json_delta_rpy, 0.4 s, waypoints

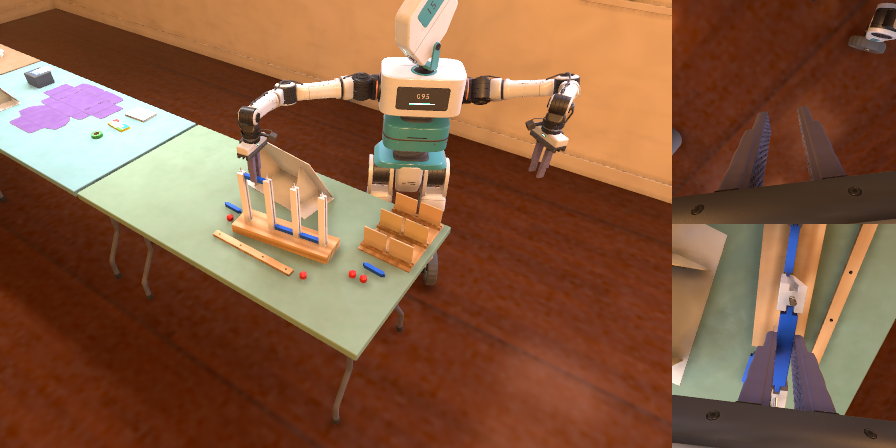R 426 -624 277, 0 -2 -100, 93 -36 1, 17. L 429 400 363, 0 0 -100, -92 -39 0, 32. Base. Camera 1855 -226 1334, -75 -5 -66, -7 100 1

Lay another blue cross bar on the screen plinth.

{"right": {"position": {"x": -0.8, "y": -0.5, "z": -150.0}, "rotation": {"roll": -1.9, "pitch": -4.0, "yaw": 0.1}, "grip": 0.00}, "left": {"position": {"x": 0.1, "y": 0.0, "z": 0.0}}, "base": {"forward": -0.2, "left": 0.0, "turn_left": 0.0}}
